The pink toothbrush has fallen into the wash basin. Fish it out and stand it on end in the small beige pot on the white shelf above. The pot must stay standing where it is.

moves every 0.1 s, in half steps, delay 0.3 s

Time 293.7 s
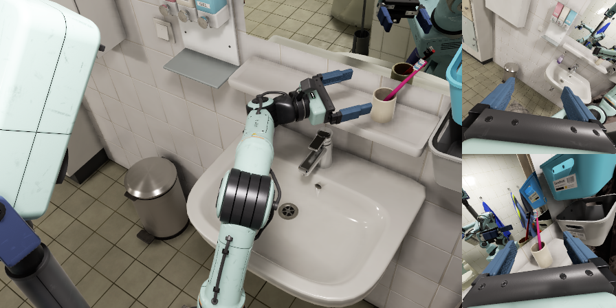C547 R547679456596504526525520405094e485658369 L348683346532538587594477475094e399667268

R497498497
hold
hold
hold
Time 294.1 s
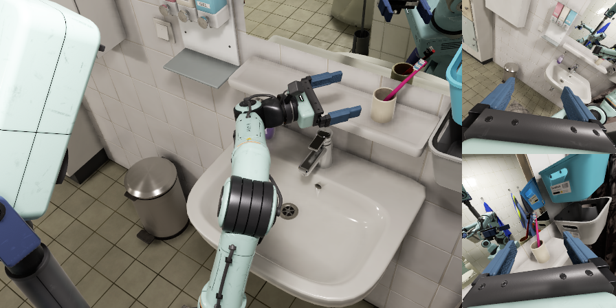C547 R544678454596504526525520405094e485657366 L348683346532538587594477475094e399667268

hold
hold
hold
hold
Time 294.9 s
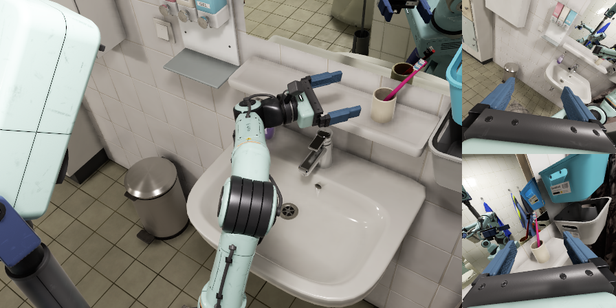C547 R544678454596504526525520405094e485657366 L348683346532538587594477475094e399667268

done
